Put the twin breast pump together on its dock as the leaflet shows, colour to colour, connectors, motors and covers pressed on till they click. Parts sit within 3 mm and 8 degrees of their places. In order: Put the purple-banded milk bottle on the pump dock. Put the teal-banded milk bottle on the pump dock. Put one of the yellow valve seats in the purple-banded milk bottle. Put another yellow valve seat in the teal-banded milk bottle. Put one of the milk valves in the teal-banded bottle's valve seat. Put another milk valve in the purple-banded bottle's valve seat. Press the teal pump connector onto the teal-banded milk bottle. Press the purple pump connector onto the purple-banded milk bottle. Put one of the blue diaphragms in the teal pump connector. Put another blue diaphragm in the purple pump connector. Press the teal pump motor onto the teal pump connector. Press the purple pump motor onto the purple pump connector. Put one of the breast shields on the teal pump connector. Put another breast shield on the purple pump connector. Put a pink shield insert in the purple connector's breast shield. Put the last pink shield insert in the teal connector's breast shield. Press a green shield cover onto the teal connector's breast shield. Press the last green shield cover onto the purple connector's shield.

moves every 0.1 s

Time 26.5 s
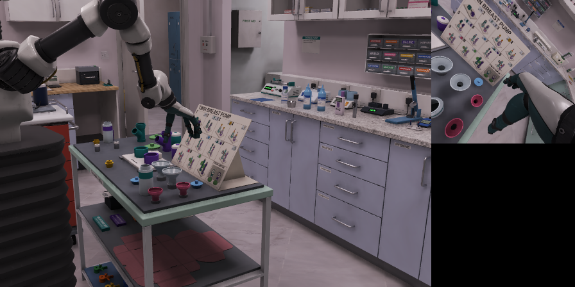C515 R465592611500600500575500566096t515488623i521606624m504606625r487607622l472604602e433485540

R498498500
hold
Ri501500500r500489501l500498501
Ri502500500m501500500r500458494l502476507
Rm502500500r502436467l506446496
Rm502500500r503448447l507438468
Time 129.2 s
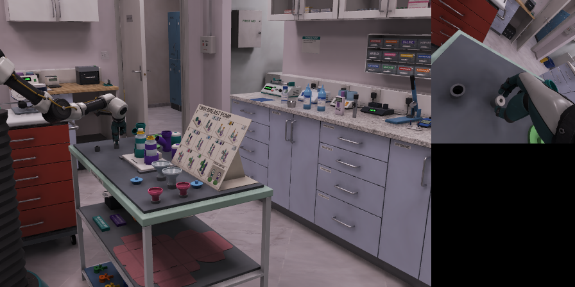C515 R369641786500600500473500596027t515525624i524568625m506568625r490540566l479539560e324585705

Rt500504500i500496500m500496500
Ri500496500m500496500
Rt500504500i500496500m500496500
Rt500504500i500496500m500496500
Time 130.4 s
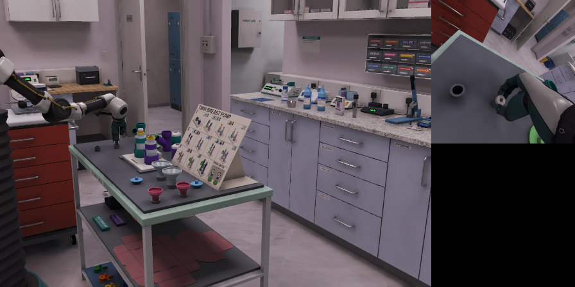C515 R369641786500600500473500596018t515530624i524563625m507562625r491540561l479540555e324585705

R498488499m499496499r500500497l500500498
R499478499l500500498
R504469498i499495499r499501497l500501498
R509464496500501500500t501509498l500501498
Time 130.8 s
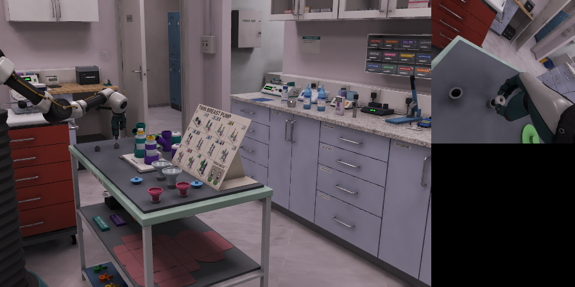C515 R370632785500600500473500596017t515530624i524563625m506562625r490541558l479540553e326585703

R517459493500502500500
R523458489i499494498m500496498r500501499l500501499
R528456486500502500500l500501499
R527457485500502500500
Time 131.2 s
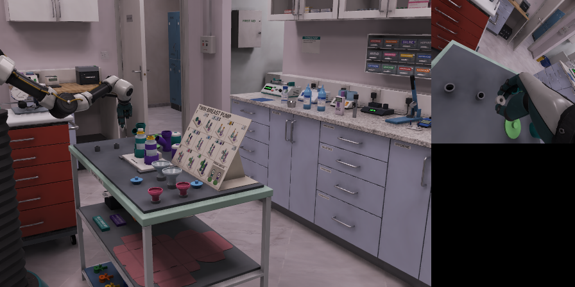C515 R380616781500600500476500597017t515530624i524562625m506561625r490542557l478541551e333579702

R526458485500502500500t501511498r500501499
R523461484499502500500t501511497
R520464484r500501499
R517468485500501500500
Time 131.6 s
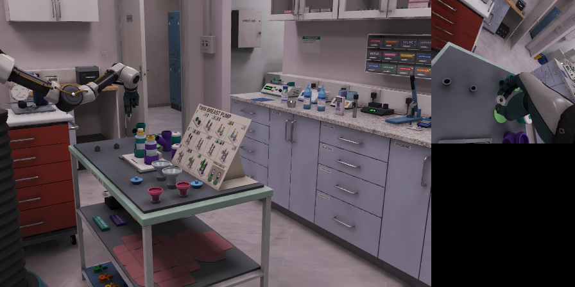C515 R389601775500600499478501597017t515530624i524563625m506562625r490542556l478542551e340571700

R514472486500501500500
R512475487500502500500
R509480489
R506484492
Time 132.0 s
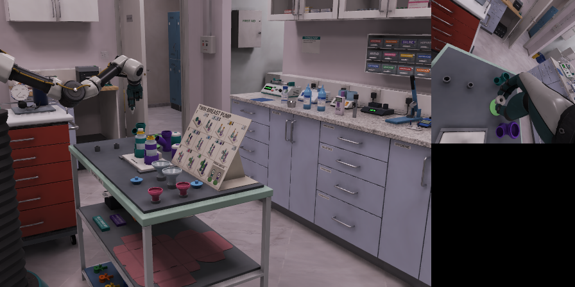C515 R394593771500600500479500598017t515530624i524563625m506562625r490543556l478542551e344566698

R502490495
hold
hold
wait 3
R498499500
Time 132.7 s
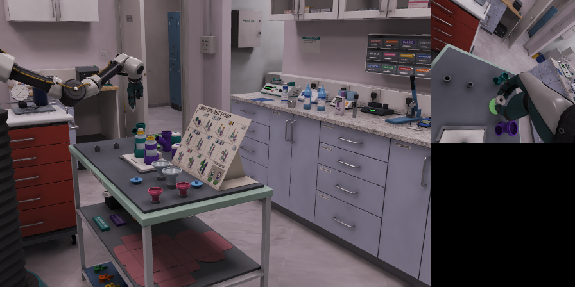C515 R395591770500600499479501598017t515530624i524563625m506562625r490543556l478542551e345565697

hold
hold
R498498499
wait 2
B499498499
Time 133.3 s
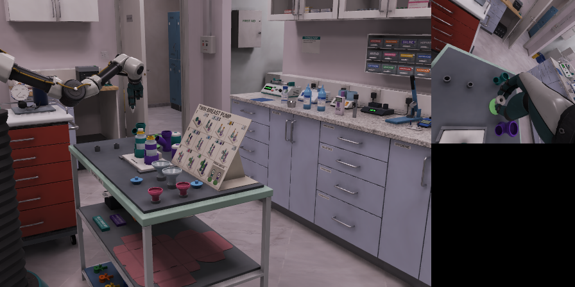C515 R395591770500600499479501598017t515530624i524563625m506562625r490543556l478542551e345565698

B495494494
B490487488
B484480481
B480474477
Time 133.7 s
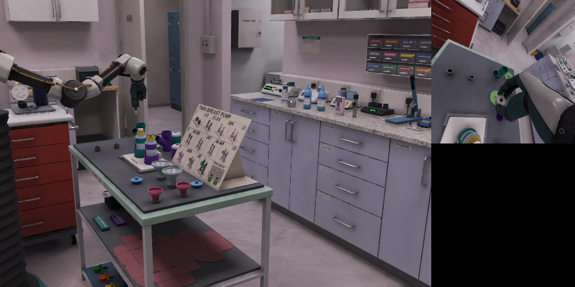C515 R402591758500600499483501599017t515530624i524563625m506562625r490543556l478542551e349565689

B477470473
B476468471
B476469471
B477471473
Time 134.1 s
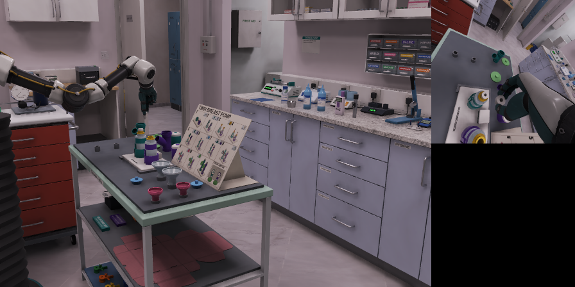C515 R417592729499600500492500600017t515530624i524563625m506562625r490543556l478542551e358565666

B480474476
B484479481
B490486487
B495493493
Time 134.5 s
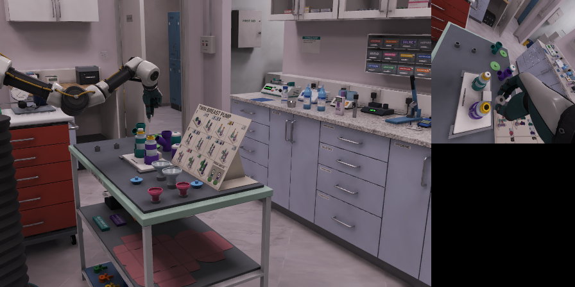C515 R425591711500600500497500600017t515530624i524563625m506562625r490543556l478542551e362565649

hold
hold
hold
hold
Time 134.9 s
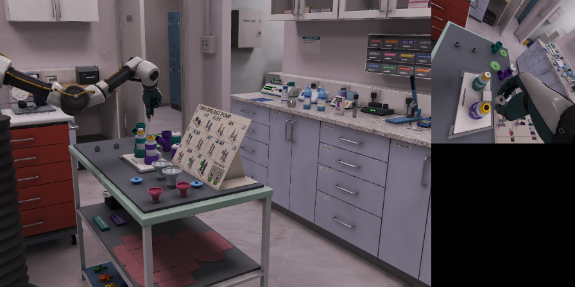C515 R424591712500600499497501600017t515530624i524563625m506562625r490543556l478542551e363565649

hold
hold
Rt500511497i499493498m500497499
hold
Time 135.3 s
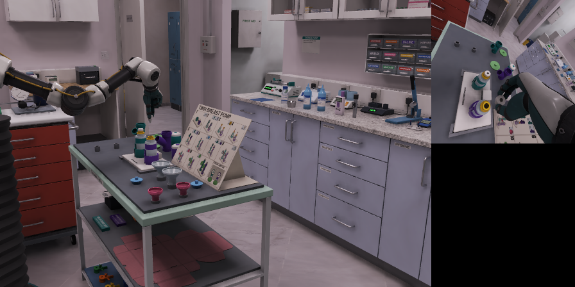C515 R425592711500600499497501600017t515530624i524562625m506562625r490543556l478542551e363565648

hold
hold
R498508499
R499517498
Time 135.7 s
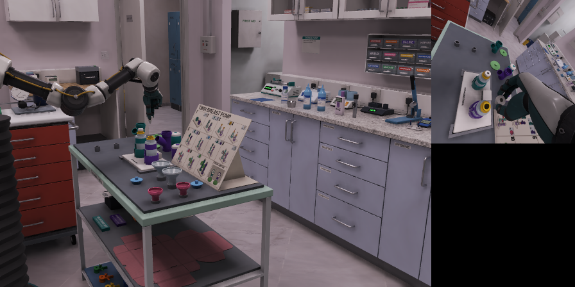C515 R424594711500600499497501600017t514530624i524562625m506562625r490543556l478542551e363566648

R498523498
R498519499
R498516500
R498511500
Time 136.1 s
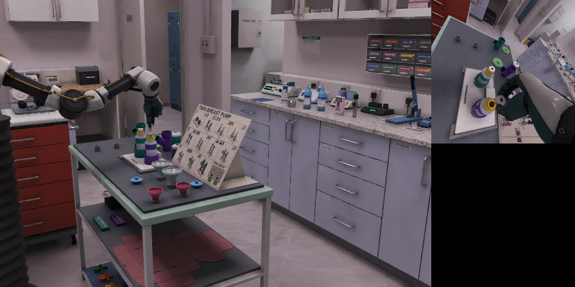C515 R425602711499600499497501600017t514530624i524562625m506562625r490543556l478542551e361569647

R498505499
hold
R499498499
hold
Rt502510498m500496499
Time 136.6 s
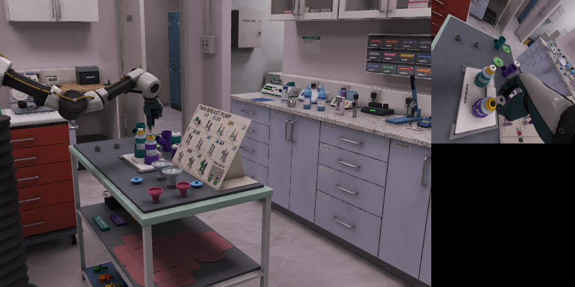C515 R425603711500600499497501600017t514530624i524562625m506562625r490543556l478542551e361569647

R498500499501501499500
R498503498502501500500
R498506497502500500500
R499506498
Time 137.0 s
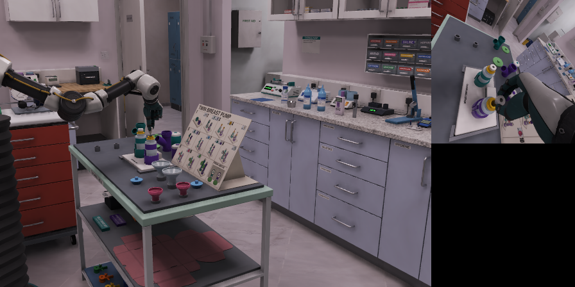C515 R425605711500600501497499600017t515530624i524562625m506562625r490543556l478542551e361570646

R498506499
R498506500
R498508500
R498513499
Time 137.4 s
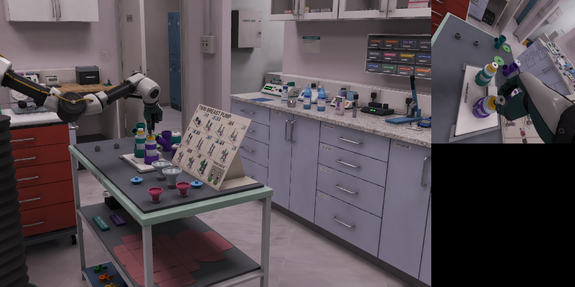C515 R425609711500600502497498600017t515530624i524562625m506562625r490543556l478542551e360571646

R498512499
R498506499
hold
Rt502511497i498493498
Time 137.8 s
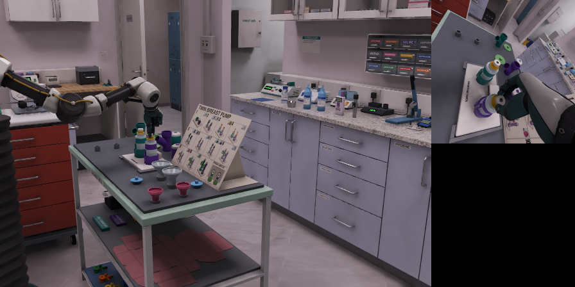C515 R425612711500600502497498600017t515530625i524562625m506562625r490543556l478542551e360572646

hold
Rt502509497i499495498m500498499
Rt500503500i500498500m500499500
Rt499499500i501501500m500501500
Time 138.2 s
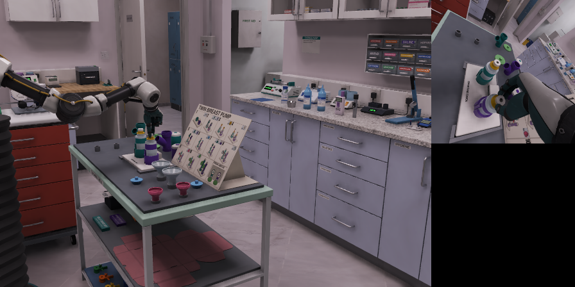C515 R425612711500600502497498600017t515529624i523563625m506562625r490543556l478542551e360572646

Rt499497500i501503500m500504500
Rt500495500i500505500m500506501
Rt500489499i500511500m500513500r500500503l500499501
R498497500t500492500i500509500m500510500r500499504l501498505
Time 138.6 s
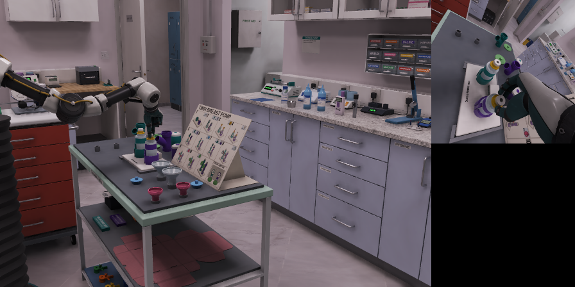C515 R425612710500600502497498600029t515524625i524568625m506568625r490543556l478541551e360572646

Rm500506500r500498507l500499504
Rr500499504l500499503
Rt500501500r500500504l500500502
R499497499r500500502
Rr500500502l500500502
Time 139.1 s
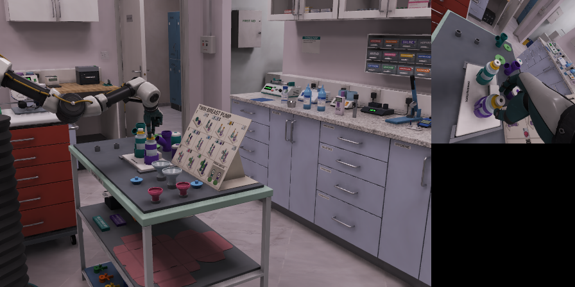C515 R425612711500600502497498600040t515519624i524574625m506574625r490541564l478540557e360572646

Rr500500502
Rr500500502l500500502
hold
Rr500499501l501500501
R498492499t500488500i500512500m500512500
R498482499t500485500i500515500m500515500l501499501
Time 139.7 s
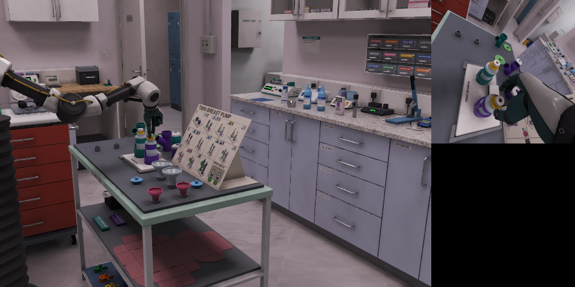C515 R425611710500600502497498600050t515514625i524580625m506580625r490540566l479540559e360572646

R498474500
R498471500
R498473499
R498477499
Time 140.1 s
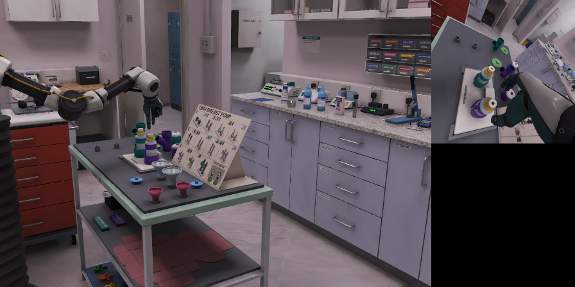C515 R425600710500600502497498600069t515505624i524589625m506589625r490540566l479539560e361569645

R498484499
hold
R498496499
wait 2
B502499503
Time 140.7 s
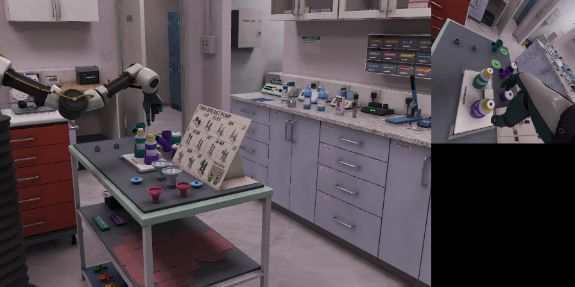C515 R425598710500600502497498600069t515504624i524589625m506589625r490540566l479539560e362568645

B508498513
B517495527
B526493540
B534491552
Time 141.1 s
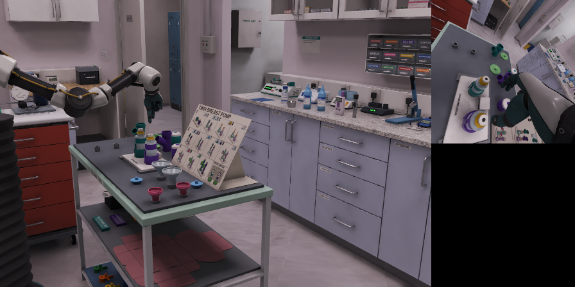C515 R424597725500600502490498600069t515504624i524589625m506589625r490540566l479539560e367568657

B540490563
B544490570
B547489573
B547489573
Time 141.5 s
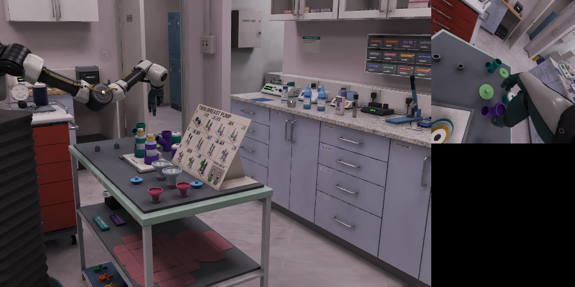C515 R419598773499600502471498596069t515504624i524589625m506589625r490540566l479539560e375568693

B546489572
B543491567
B537492558
B530493547
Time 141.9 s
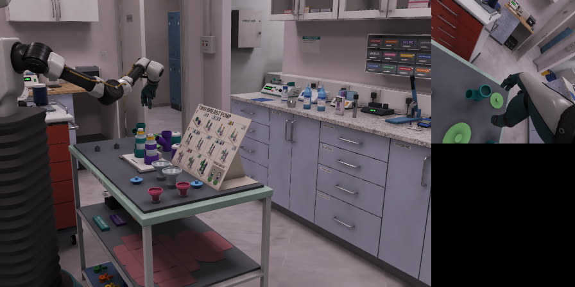C515 R404598817499600501453499589069t515504624i524589625m506589625r490540566l479539560e376568730

B522494535
B512496520
hold
hold
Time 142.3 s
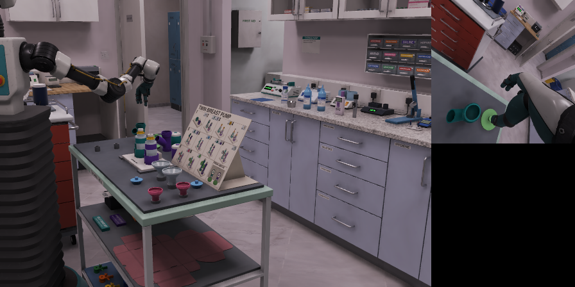C515 R396598832499600501447499585069t515504624i524589625m506589625r490540566l479539560e376568743

hold
hold
hold
hold
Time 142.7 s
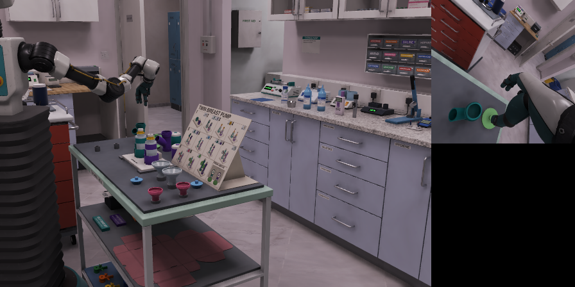C515 R397598831499600501448498585069t515504624i524589625m506589625r490540566l479539560e375568744

hold
hold
hold
R498506494
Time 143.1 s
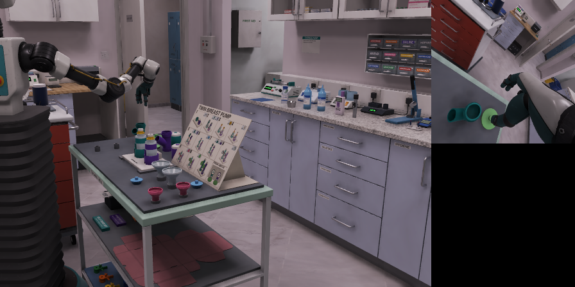C515 R397598831499600501448498585069t515504624i524589625m506589625r490540566l479539560e375568743

R497516490
R496523487500499499500
R496525485499498499500
R495525485
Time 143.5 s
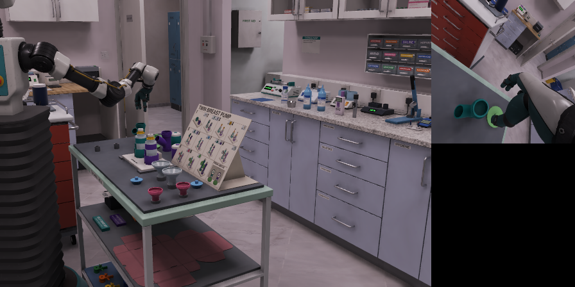C515 R396606827500600501446499584069t515504624i524589625m506589625r490540566l479539560e377573737

R495524485
R496521488500499500500
R497518491
R497513494
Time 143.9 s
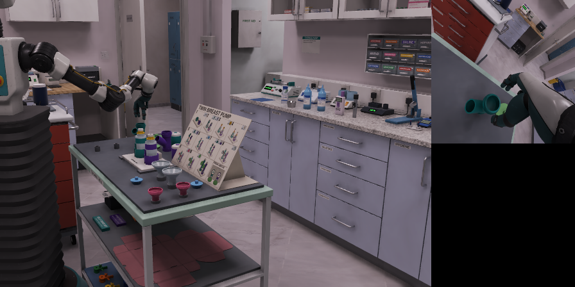C515 R395616822500600500445500584069t515504624i524589625m506589625r490540566l479539560e378576731

R498510496
R499505498
hold
hold
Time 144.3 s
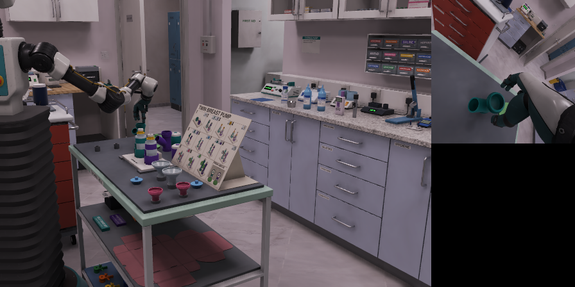C515 R394619822500600500445500584069t515504624i524589625m506589625r490540566l479539560e377577730

hold
R498506500t500505500i500494500m500495500
R498513501
R498512501i500494500m500495500
R499505500t500504500i500495500m500495500
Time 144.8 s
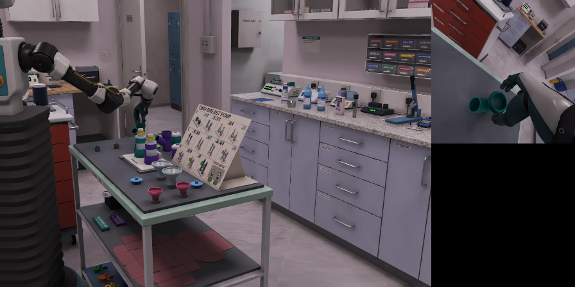C515 R394623822500600500445500584060t515509624i524583625m506584625r490540566l479539560e376579732

Rt500504500i500495500m500495500
R499499499t500504500i500495500m500495500
Rt500504500i500495500m500495500
Rt500504500i500495500m500495500
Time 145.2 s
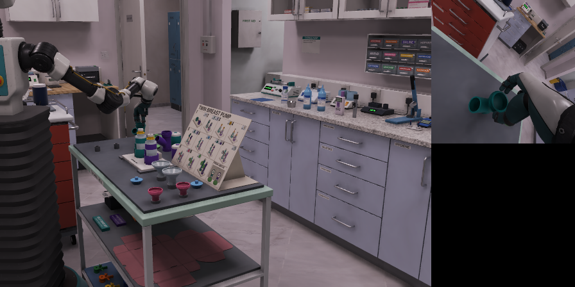C515 R394624823500600500445500584050t515513624i524577625m506579625r490540566l479539560e375579732

Rt500504500i500495500m500495500
Rt500504500i500495500m500495500
Rt500499500i500501500m500498500
Rt501512498i499496499m500496498r500500499l500500499
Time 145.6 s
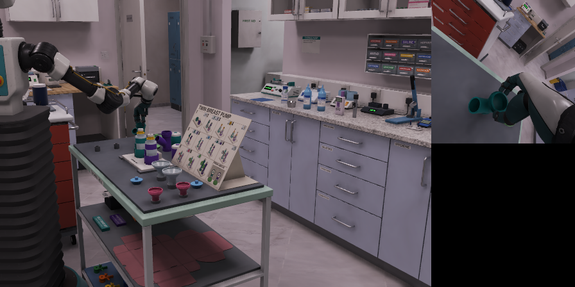C515 R394624823500600500445500584046t515514625i524575625m506574626r490540566l479539560e375579732

Rt502523496i498491498m500491497r500500497l500500497
R499497498t502531493i498486497m500487496
Rt502528493r500500497l501500497
Rt502529493i499484497m500484495r500500497l501501497
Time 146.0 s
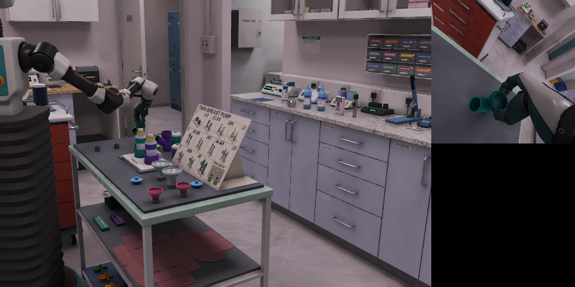C515 R394624822500600500445500584042t515517624i524574625m506575626r490540563l479539556e375579732

hold
Rr500500497l500500498
R498496499r500500497l500500498
R496488498
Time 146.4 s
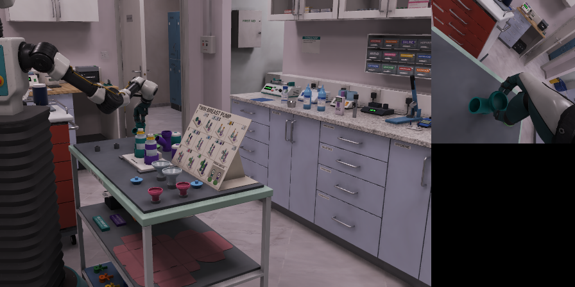C515 R394624822500600500445500584042t514517624i525573625m506575626r491540559l479540553e376579731

R492479496r499501497l500501498
R484471493500501499500
R475467492
R466464491499501500500
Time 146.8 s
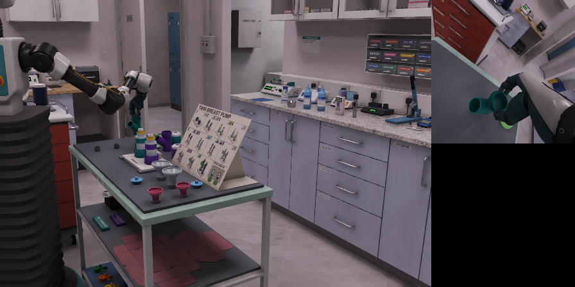C515 R387612820501600500446500584042t514517624i525573625m506575626r490541557l479540552e379578727

R460464491499502501500t504529493r500502499l500501499
R457465490498503501500
R456465490498503500500
R456465489499504500500
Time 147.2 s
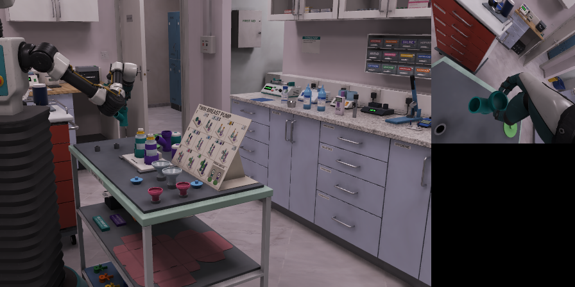C515 R370599816501600498449502586042t515517624i525573625m506575625r490542556l478541551e379580724

R459466490500505500500
R464467490500506500500
R469469491501506500500
R475473491501507500500
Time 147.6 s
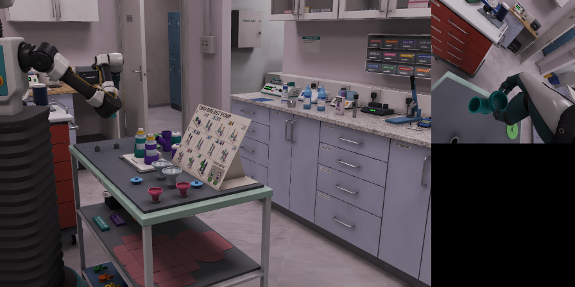C515 R357587813501600499457501590042t515517624i525573625m506575626r490542556l478541551e375583726

R479476492501507501500
R482478493502506501500
R485481494502505501500
R491488496
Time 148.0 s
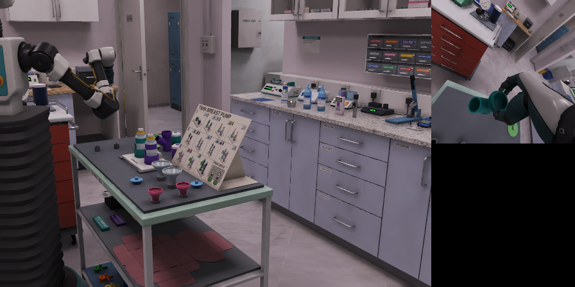C515 R350579810500600502465498594042t515517624i525573625m506575625r490542556l478541551e371584729

hold
R499498500
R499498500
hold
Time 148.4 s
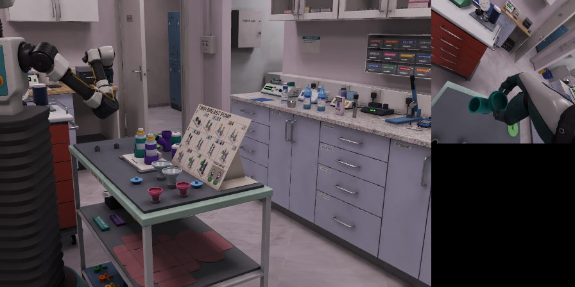C515 R350578810500600502465498594042t515517624i525573625m506575625r490542556l478541551e371584730

B499499498
B494495492
B487490483
B480485474
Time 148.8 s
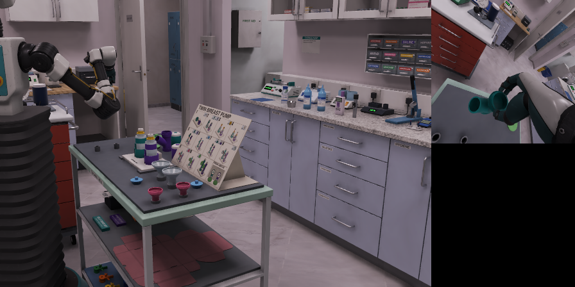C515 R356579805500600501468499595042t515517624i525573625m506575625r490542556l478541551e374584725

B475480466
B470476460
B466474455
B464473452
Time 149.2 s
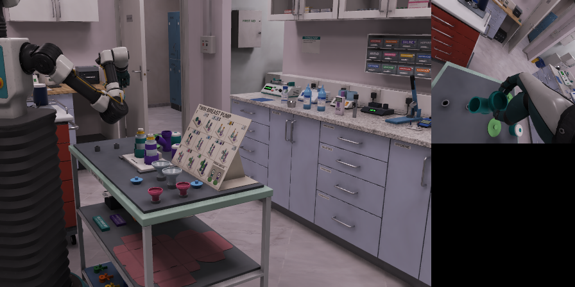C515 R379579781500600502479498598042t515517624i525573625m506575625r490542556l478541551e387584701

B464473452
B465473453
B467475456
B471478461
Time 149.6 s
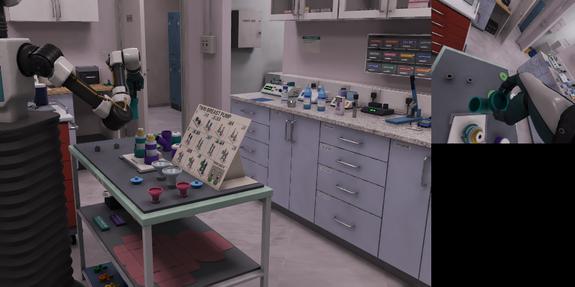C515 R401578752500600502492498600042t515517624i525573625m506575625r490542556l478541551e397585673

B476481467
B482486475
B489491484
B495496493
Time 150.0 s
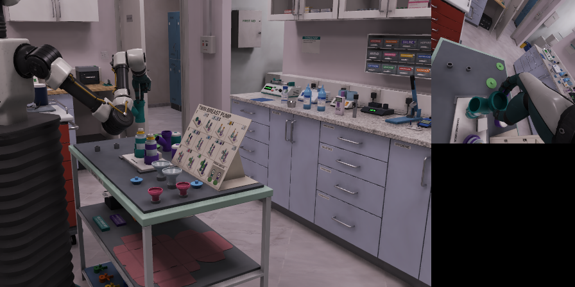C515 R409578736500600502499498600042t515517624i525573625m506575625r490542556l478541551e401585656

hold
hold
hold
hold
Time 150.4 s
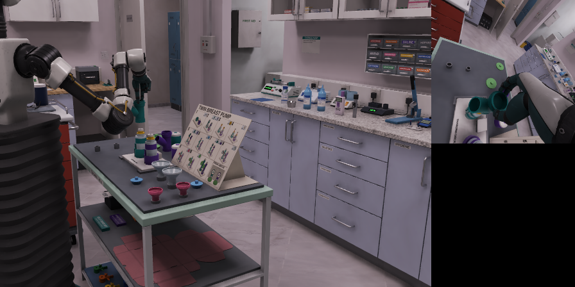C515 R409579738500600501499499600042t515517624i525573625m506575625r490542556l478541551e401585655

hold
hold
hold
hold
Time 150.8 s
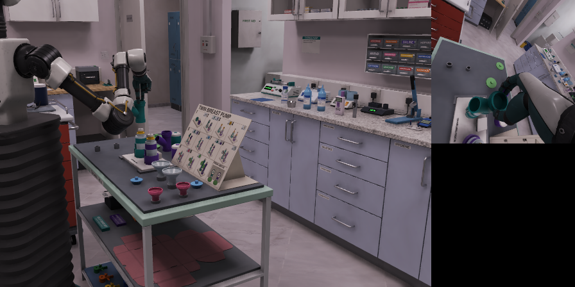C515 R410579737500600502499498600042t515517624i525573625m506575625r490542556l478541551e402584655

hold
R497505502
R497511503
R497513502500501500500
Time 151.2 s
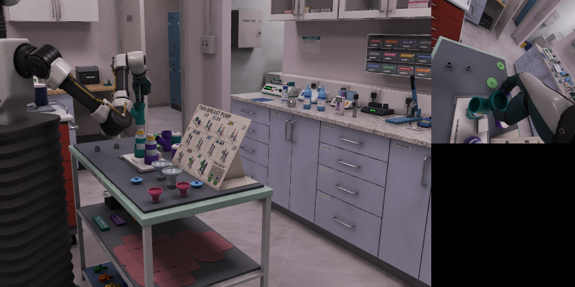C515 R409582738500600502499498600042t515517624i525573625m506575625r490542556l478541551e400586655

R498509500
R498505500
hold
hold
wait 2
